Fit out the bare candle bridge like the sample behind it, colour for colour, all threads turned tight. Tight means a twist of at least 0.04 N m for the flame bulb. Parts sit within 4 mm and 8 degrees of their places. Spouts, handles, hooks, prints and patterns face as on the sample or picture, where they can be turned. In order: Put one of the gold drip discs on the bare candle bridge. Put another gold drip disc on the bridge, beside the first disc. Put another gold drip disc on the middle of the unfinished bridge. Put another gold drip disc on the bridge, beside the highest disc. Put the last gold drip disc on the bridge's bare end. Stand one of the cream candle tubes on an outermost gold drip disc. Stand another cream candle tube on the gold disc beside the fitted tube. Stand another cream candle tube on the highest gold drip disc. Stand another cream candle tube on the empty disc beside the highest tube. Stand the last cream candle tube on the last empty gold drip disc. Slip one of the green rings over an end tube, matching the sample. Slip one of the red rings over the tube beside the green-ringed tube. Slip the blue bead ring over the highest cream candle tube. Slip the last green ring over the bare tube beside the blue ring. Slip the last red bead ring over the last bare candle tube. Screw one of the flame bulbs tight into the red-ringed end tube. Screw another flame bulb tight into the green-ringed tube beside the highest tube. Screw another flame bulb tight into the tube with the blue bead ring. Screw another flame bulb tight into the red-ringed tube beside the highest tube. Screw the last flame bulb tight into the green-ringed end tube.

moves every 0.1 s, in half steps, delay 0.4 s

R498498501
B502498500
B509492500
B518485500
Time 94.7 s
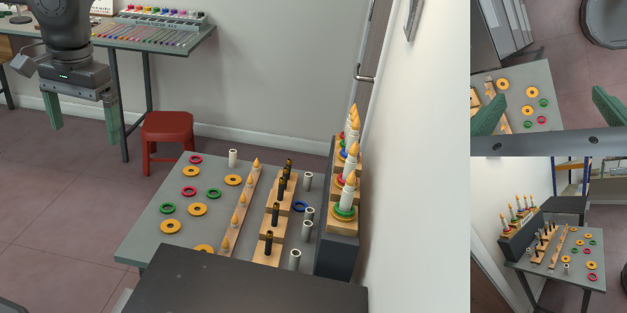C533 R438592404500600500407500537110e349516425

B527478500
B535471500
B541466500
B545462499
B548459499
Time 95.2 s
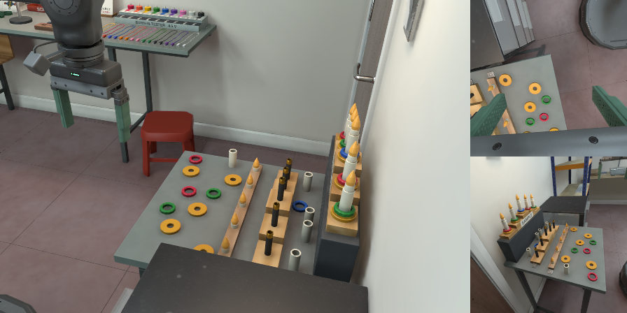C533 R444591407500600500407500537110e354516427

B549458500
B549459500
B547460500
B544463500
B539468500
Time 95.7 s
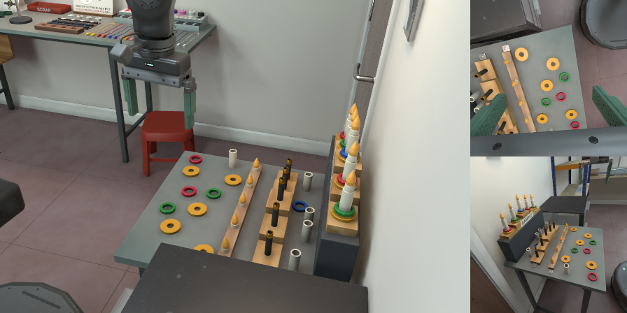C533 R475592424500600500407500537110e386516444

B532473499
B524479500
B516486500
B507494500
hold
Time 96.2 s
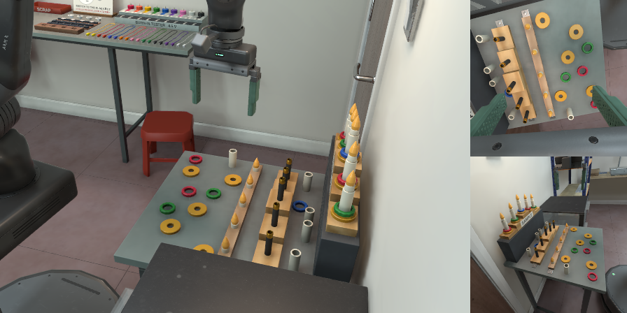C533 R502592438500600500407500537110e412516458

hold
hold
hold
hold
hold
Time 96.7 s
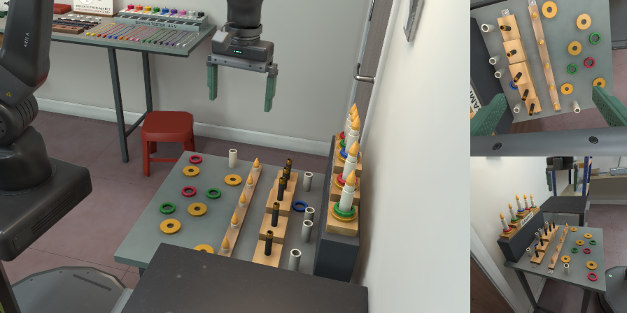C533 R506591440500600500407500537110e417516461

R489526485500520500460
R480556467500542500460
R473576453499554498460
R470584450499562498500
R469588448500566500500
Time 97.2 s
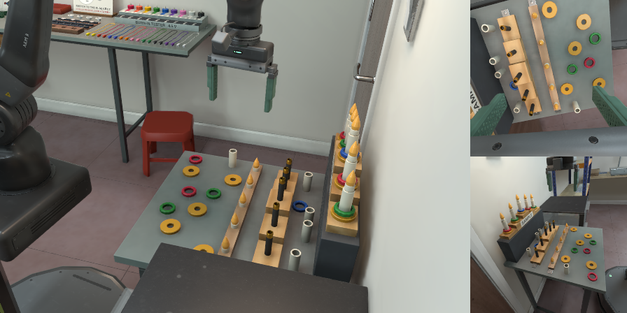C533 R506592440500600500408500539110e417516461

R469588448500566500468
R469588448500564500500
R469588448500564500500
R470588446500566500500
R469584448500564500500
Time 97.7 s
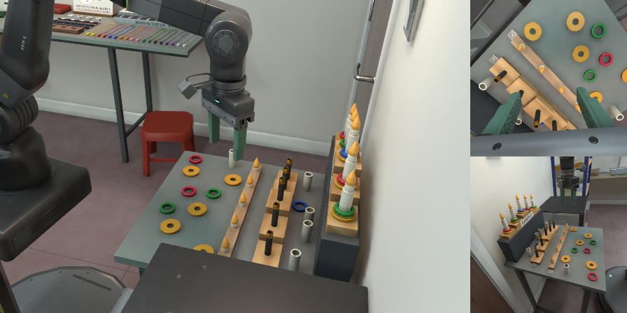C533 R498617425500600500448500585059e420518454

R473574457500556500500
R480558467497544499500
R489532481497524499500
hold
R496498502500500500500
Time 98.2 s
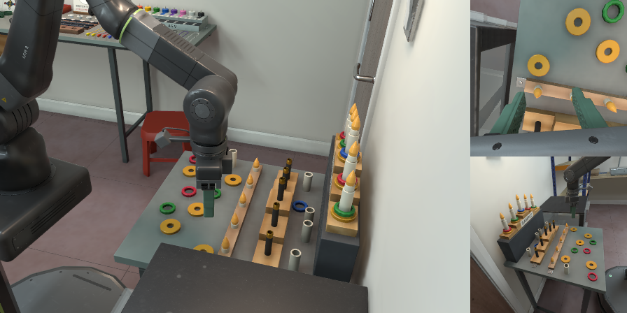C533 R491639412500600501500499600059e426522447

hold
hold
hold
hold
R499498503
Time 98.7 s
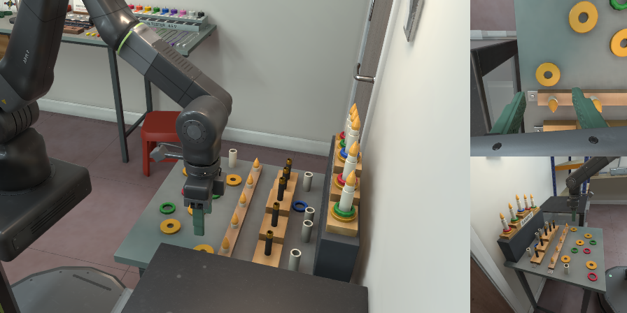C533 R489645408500600500516500599059e429525444

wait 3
R498530501
R498564501
R500586500
R498586501
R496568502
R498542501
R498518501
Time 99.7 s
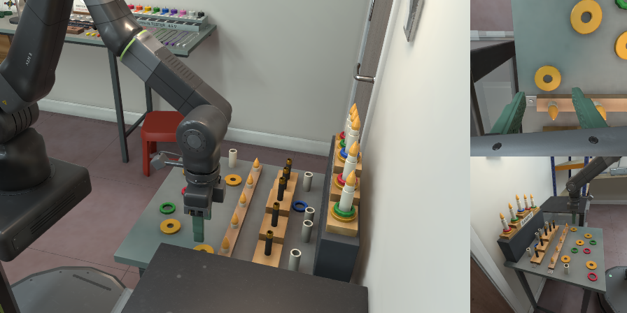C533 R489652409500600500516500599059e432528443

hold
hold
hold
R501498502500500500485
hold
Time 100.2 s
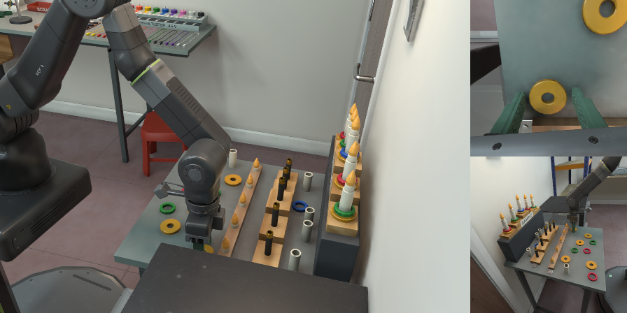C533 R489667408500600500516500599059e441536440

hold
hold
hold
hold
R498480501500506500496
R498446501500518500500
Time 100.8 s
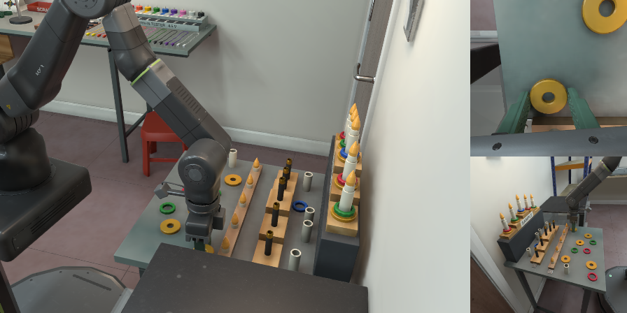C533 R489667409500600500516500599047e441536440

R503416501500530500500
R505398502500542500500
R513392500500550500500
R524390500500552500500
R541400498501552502500
R561414498501552502500
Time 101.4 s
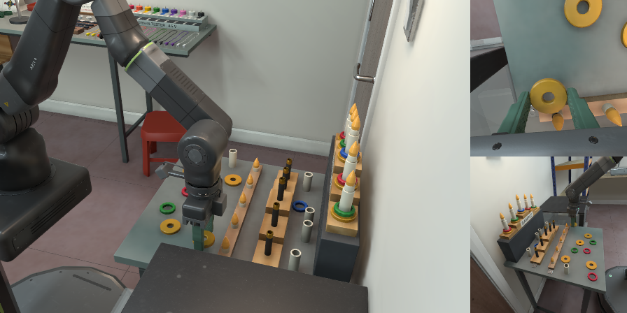C533 R490654408500600500532500595047e435530442

R582444496500550500500
R599482493500550500500
R599522493500552500500
R586556494499552498500
R561572498499548498500
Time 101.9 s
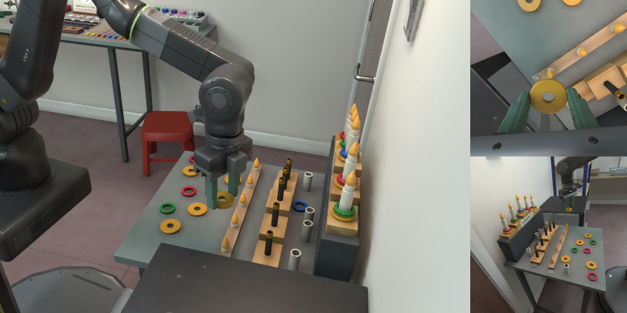C533 R504627408500600500576500565047e430526445

R533574500499540498500
R512556501499528498500
R501526502
hold
hold
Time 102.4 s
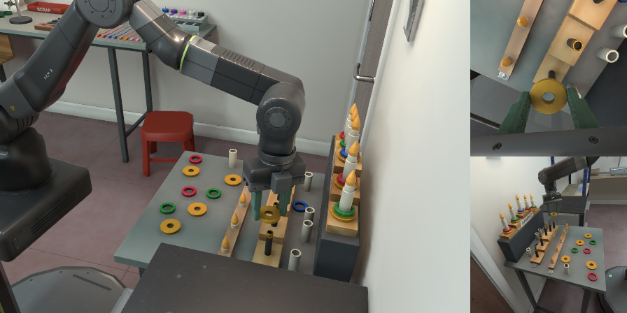C533 R523638406499600500596501527047e446540443

R497508499
R496518497
R496524497
R497526499
R498546501
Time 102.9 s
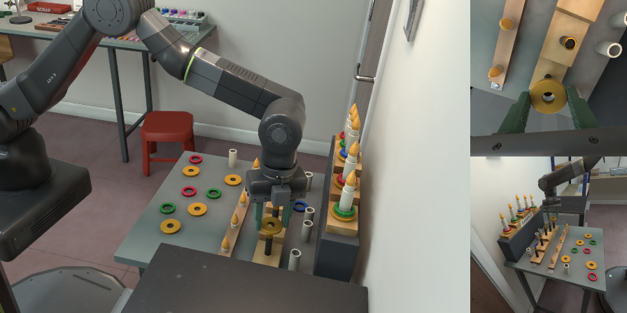C533 R524644406500600500598500519047e449544442

R499564503
R499562503
R498546501
R498522501
R498506501
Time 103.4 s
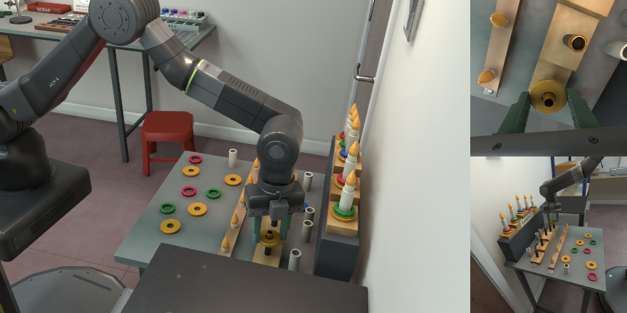C533 R524654406499600500598501519047e452547441

hold
hold
R498500501500500500512
hold
hold
hold
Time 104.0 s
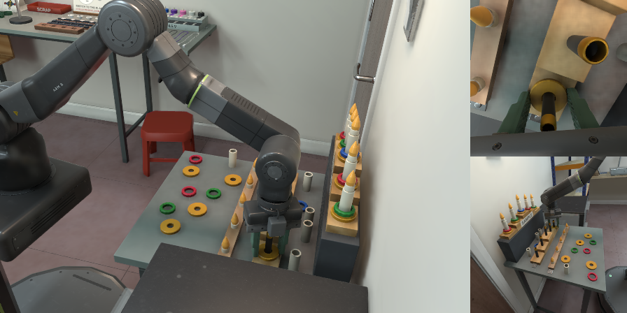C533 R524662406500600500598500519047e455552441

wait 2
R498480501
R498452501
R495424503
R487406506
R468410516
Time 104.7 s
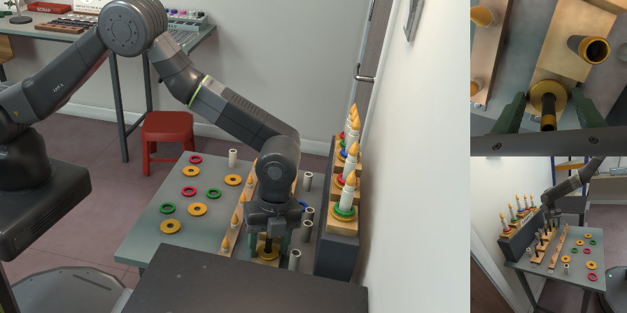C533 R524662406499600500598501519059e455551441

R441428526
R422460533
R412496538
R408520539500500500500
R408530539
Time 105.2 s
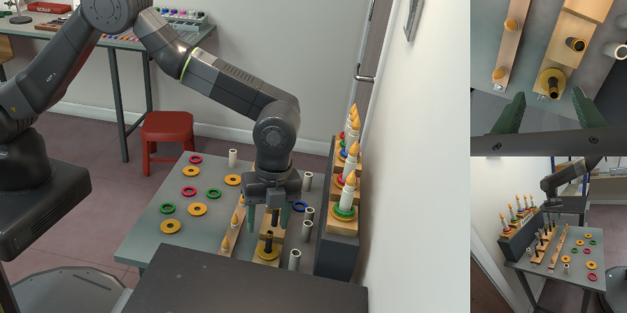C533 R519642408500600500598500519059e443537444

R408536539
R408536539
R410536539
R411538536
R421540533
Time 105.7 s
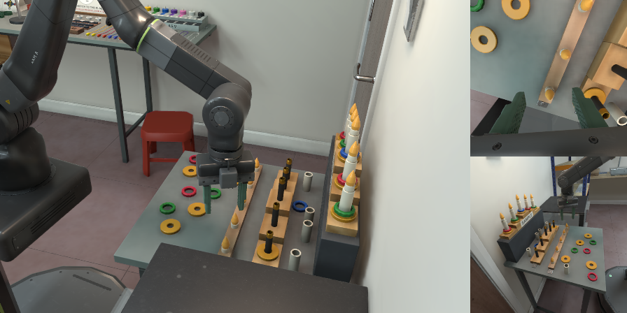C533 R495643418500600500598500519059e429524450

R436538528
R459528517
R481512507
hold
hold
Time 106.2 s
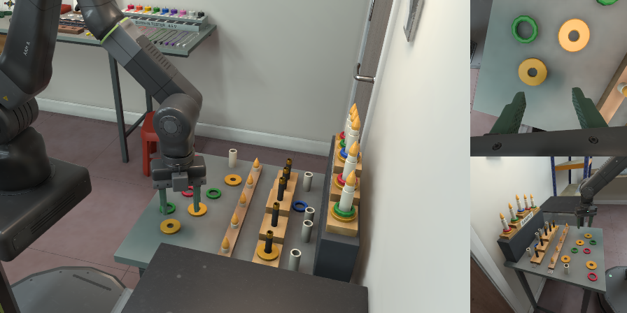C533 R472654427500600500598500519059e424520453

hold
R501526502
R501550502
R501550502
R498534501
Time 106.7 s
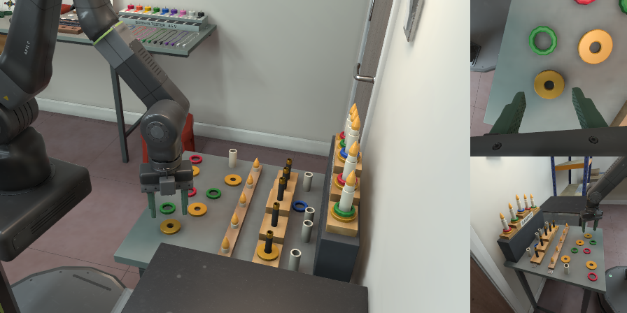C533 R468657429500600500598500519059e424520453

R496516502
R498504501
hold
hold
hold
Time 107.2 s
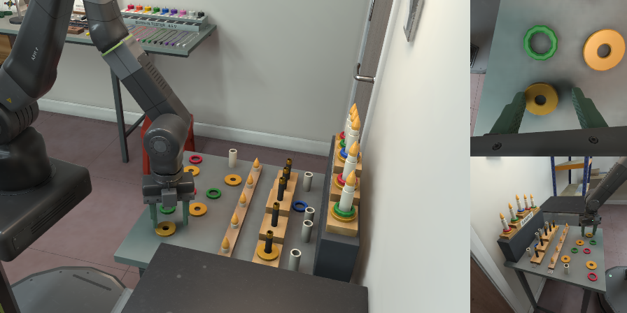C533 R469665429500600500598500519059e431525452

hold
R480474485
R459452471
R444454458
R444472456
R465488473
R487496491
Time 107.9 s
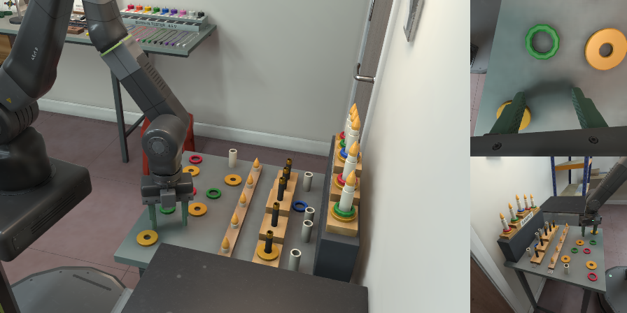C533 R466662426500600500598500519059e425521451

hold
hold
R500526500
R501550497500502500500
R501550497
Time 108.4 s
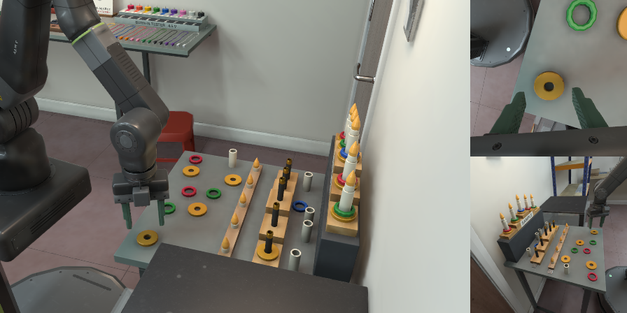C533 R457657419500600500598500519059e419518447

R498534501
R497518504
hold
hold
R498498501
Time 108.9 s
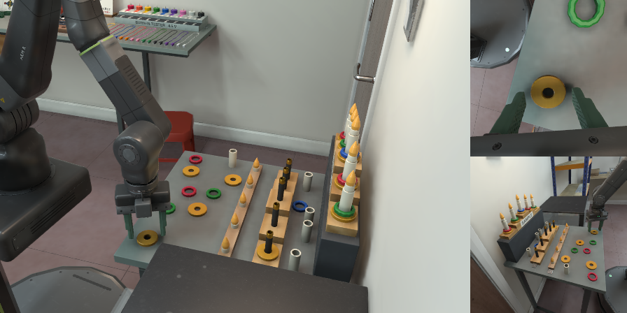C533 R457666418500600500598500518059e427524445

R498498501500500500485
hold
hold
hold
R501496502
R512476501500500500496
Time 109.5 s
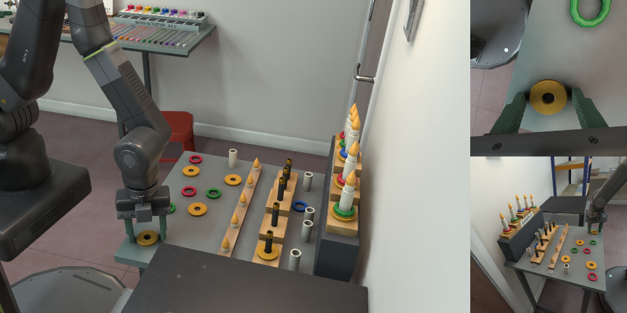C533 R457667419500600500598500518055e428524445

R529454501
R555448505
R579456507
R590462508
R592464507
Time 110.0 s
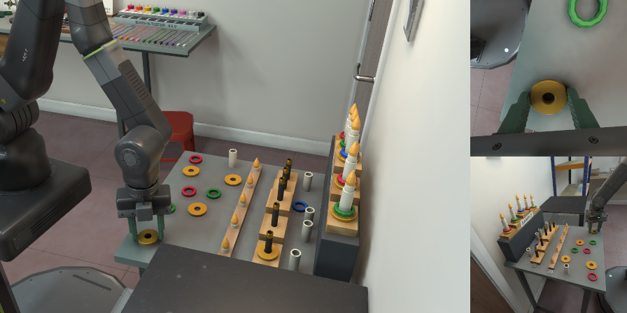C533 R459664418500600500598500518047e425522446

R592464507
R592466507
R592468507
R592468507
R594466506
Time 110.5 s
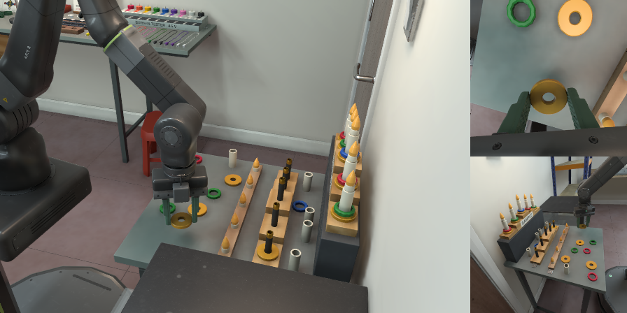C533 R479653420499600500598501518047e427523449

R594466506
R594470506
R590474508
R576484506
R557494504
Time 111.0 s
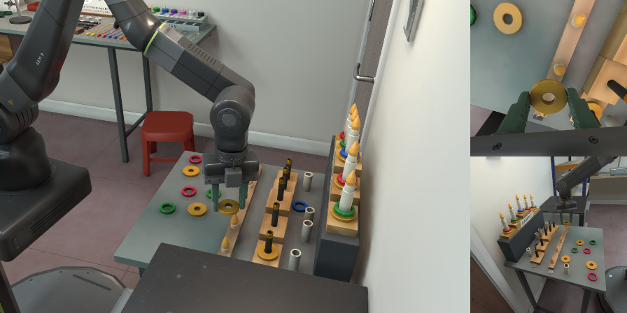C533 R505644422499600500598501518047e437530451

R532500502
hold
hold
hold
R498508501
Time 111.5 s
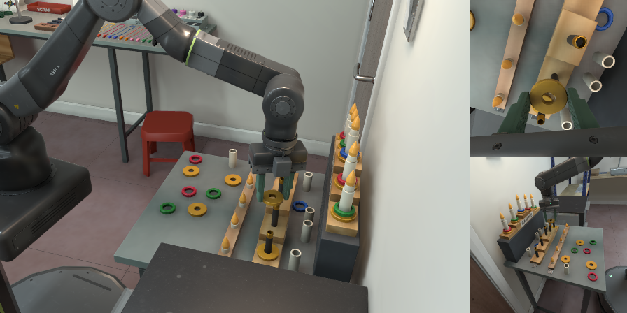C533 R528639423499600500598501518047e449541451

R498518501
R497524499
R497526499
R498546501
R498564501
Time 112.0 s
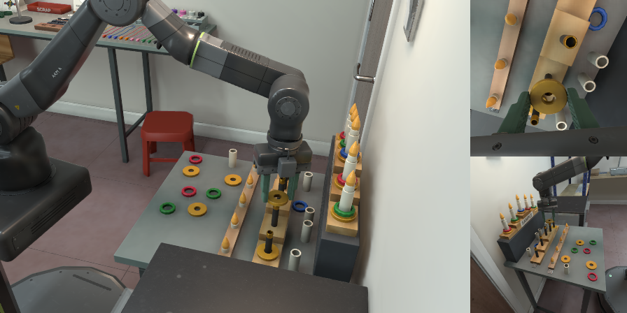C533 R528640423500600500598500518047e449542451

R498562501
R498544501
R496522502
hold
R498500501
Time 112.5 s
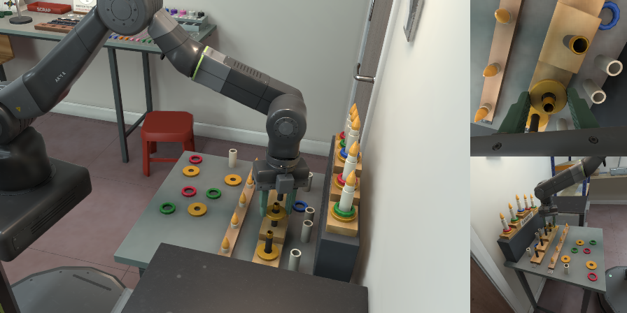C533 R528651423500600500598500518047e453546451

hold
R500500500500498500512
hold
hold
hold
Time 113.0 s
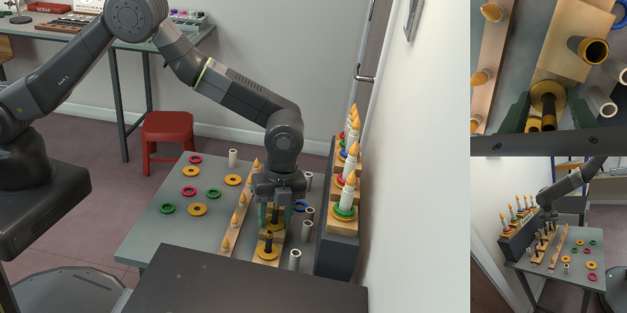C533 R528658423500600500598500518047e455549450

R498492501
R496464502
R496432502499498498500
R487410506499494498500
R475404512500490500500
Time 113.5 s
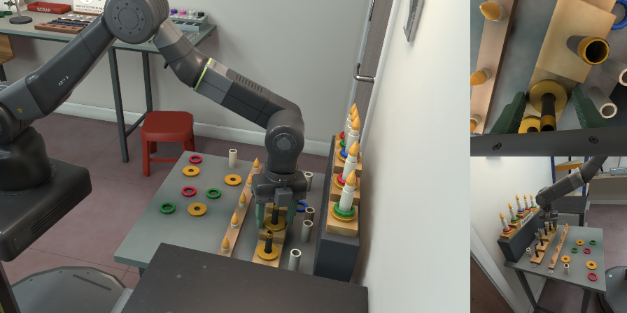C533 R528658423500600500598500519059e455549450

R448428525501488502500
R424462536500488500500
R413502541500488500500
R412532542500488500500
R412548542501490502500
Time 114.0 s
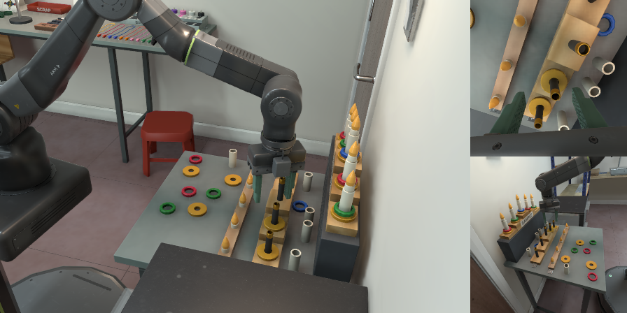C533 R522637426500600500597500526059e444536453

R413550541501490502500
R415552541500488500500
R417552540500488500500
R430550534500490500500
R449542524500492500500
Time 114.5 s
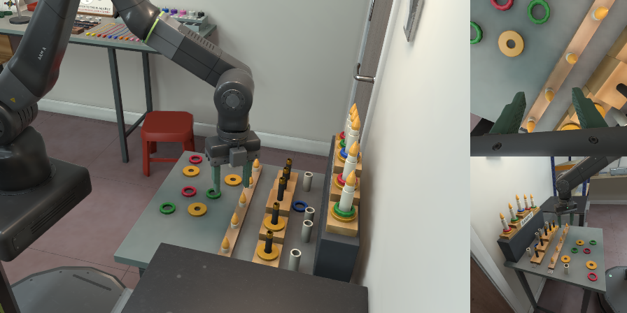C533 R501643436500600500594500535059e433526457

R473526513
hold
hold
R498498501
R498502501
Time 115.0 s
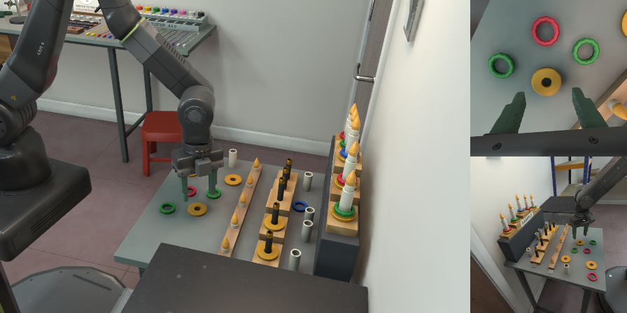C533 R483656445500600500590500544059e430524462

R498526501
R498548501
R498548501
R498532501
R497516499
hold
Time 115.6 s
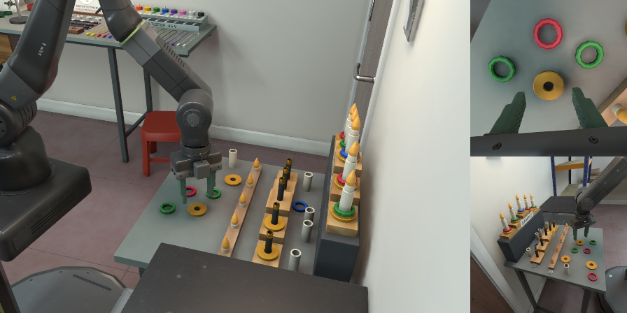C533 R483659445500600500590500543059e432525462

hold
hold
R498498501500500500485
hold
hold
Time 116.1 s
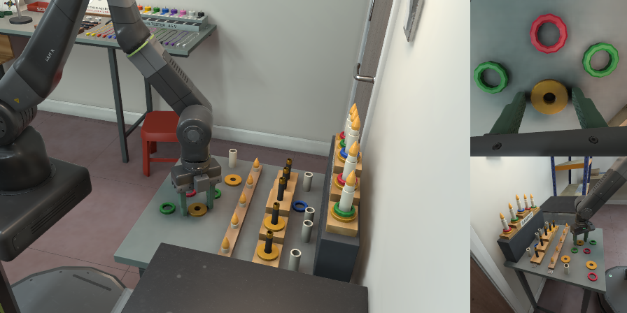C533 R483667445500600500590500543059e437529462

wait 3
R500484500
R501456502500500500496
R509430500
R520414499
R539414497
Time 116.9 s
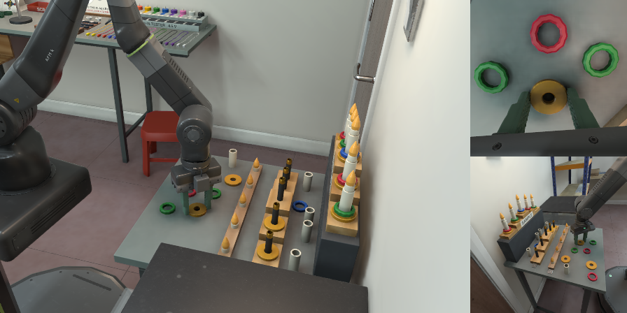C533 R483666445500600500590500543047e436529462

R556422496
R573438494
R585454493
R592468494
R594476493
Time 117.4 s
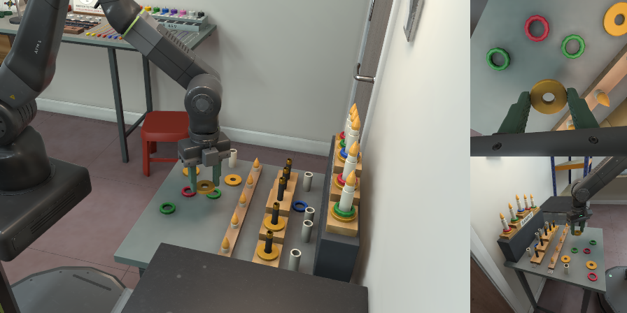C533 R489647444500600500590500543047e427522462

R594480493
R594482493
R586486494
R571492495
R547496497
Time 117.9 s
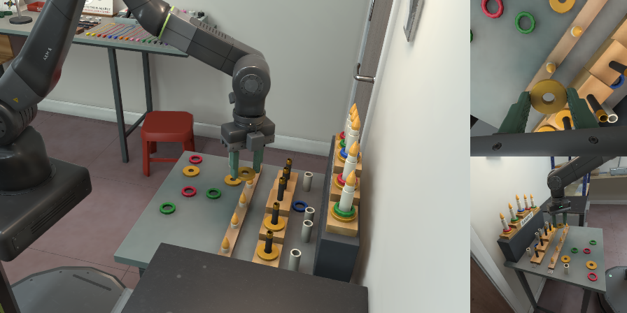C533 R514636442499600500590500543047e435528461

hold
hold
hold
hold
R500508500
